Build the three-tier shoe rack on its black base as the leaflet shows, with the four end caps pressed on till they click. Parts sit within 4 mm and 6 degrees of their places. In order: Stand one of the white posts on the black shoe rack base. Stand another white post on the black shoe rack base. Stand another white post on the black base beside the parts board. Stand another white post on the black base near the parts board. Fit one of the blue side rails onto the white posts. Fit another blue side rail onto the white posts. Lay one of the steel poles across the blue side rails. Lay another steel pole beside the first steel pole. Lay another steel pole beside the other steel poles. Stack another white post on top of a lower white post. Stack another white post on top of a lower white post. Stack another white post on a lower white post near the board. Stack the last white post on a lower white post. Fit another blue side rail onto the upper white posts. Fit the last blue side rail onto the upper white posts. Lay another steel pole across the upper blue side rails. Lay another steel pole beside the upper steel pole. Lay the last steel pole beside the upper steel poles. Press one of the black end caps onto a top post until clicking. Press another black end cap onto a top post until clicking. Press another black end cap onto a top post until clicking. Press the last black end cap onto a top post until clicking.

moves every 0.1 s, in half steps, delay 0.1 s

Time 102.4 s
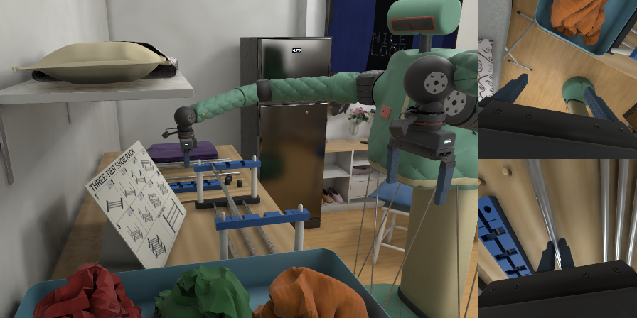C517 R449628640499600500484500599011e535559732 L590572426500600500460500592110e716502414

R545422438500532500500
R548426433498534499500e477474470
R548430433498534499500e477478467
R549432432500532500500e474480463
R550436430500534500500
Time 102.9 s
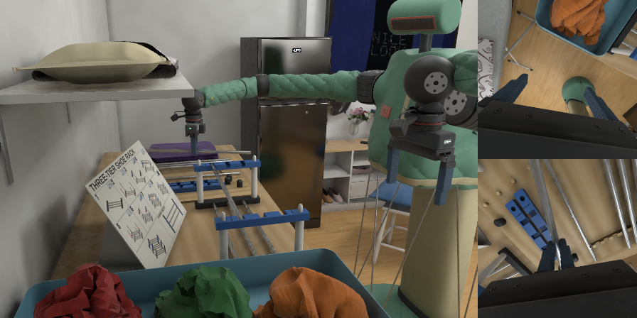C517 R461608622500600500515500599011e531553727 L590572426500600500460500592110e716502413

R550440427498534499500
R549442422498534499500
R548458416500532500500
R547472411500532500500
R547484406498534499500e463494426
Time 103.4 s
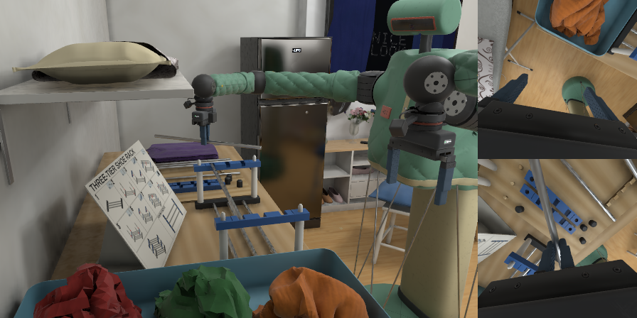C517 R473595600499600500545500589011e523549714 L590573426500600500460500592110e716502414

R546492405498534499500
R544498404500534500500
R542504403500534500500
R541504405500534500500
R541506405497532501500
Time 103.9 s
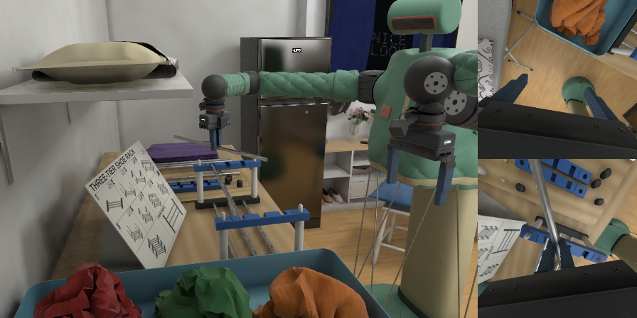C517 R484594576500600501569499572011e516548698 L590573426500600500460500592110e716501413

R541506405497532501500e476504408
R543506406500534500500e478500408
R543506406500534500500
R542508403499534502500
R538506405499532502500
